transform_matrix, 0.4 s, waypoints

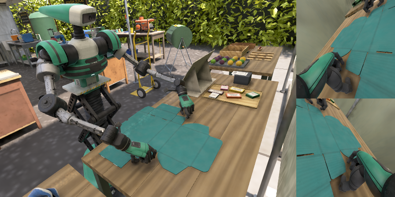R 640 -207 2, 9 7 -99, 76 64 12, 29, tips 16 17 107, 16 77 107, 6 44 74, -10 40 66, -22 39 60. L 634 208 0, 9 -8 -99, -76 63 -12, 29, tips 16 -16 107, 16 -77 108, 6 -44 74, -10 -40 66, -21 -39 60. Base. Camera 1037 -611 618, -57 68 -46, 79 60 -9
right matrix: -0.647 0.757 0.094 0.640 0.763 0.643 0.069 -0.207 -0.008 0.116 -0.993 0.002; gripper: 0.029; thumb: 0.016 0.017 0.107; index: 0.016 0.077 0.107; middle: 0.006 0.044 0.074; ring: -0.010 0.040 0.066; little: -0.022 0.039 0.060
left matrix: -0.639 -0.764 0.089 0.634 -0.769 0.634 -0.083 0.208 0.007 -0.121 -0.993 0.000; gripper: 0.029; thumb: 0.016 -0.016 0.107; index: 0.016 -0.077 0.108; middle: 0.006 -0.044 0.074; ring: -0.010 -0.040 0.066; little: -0.021 -0.039 0.060
base: 0.000 0.000 0.000

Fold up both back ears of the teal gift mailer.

right matrix: -0.646 0.758 0.095 0.638 0.763 0.642 0.069 -0.208 -0.009 0.117 -0.993 -0.005; gripper: 0.028; thumb: 0.016 0.016 0.107; little: -0.021 0.039 0.060
left matrix: -0.639 -0.764 0.091 0.634 -0.769 0.634 -0.081 0.206 0.004 -0.122 -0.993 -0.007
